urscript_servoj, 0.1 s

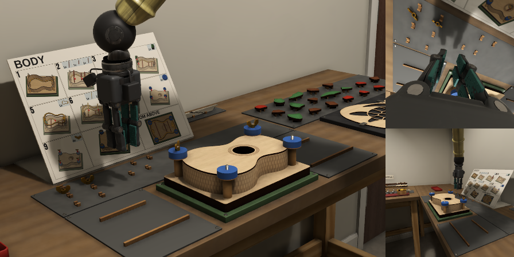R joints 127 -1 28 90 -31 -44 49, 783 27 989, 0 0 -100, -13 -99 0, 26. Torso joints 711. Base. Camera -67 938 1437, 56 -76 -33, -82 -58 -4
servoj([2.2125, -0.0153, 0.4827, 1.5790, -0.5467, -0.7698, 0.8621])
rq_move(196)
set_torso([0.711])
set_base([0.000, 0.000, 0.0000])

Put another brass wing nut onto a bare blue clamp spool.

servoj([2.1248, -0.0261, 0.5552, 1.4557, -0.6206, -0.8453, 0.6171])
set_base([0.000, 0.000, -0.0004])
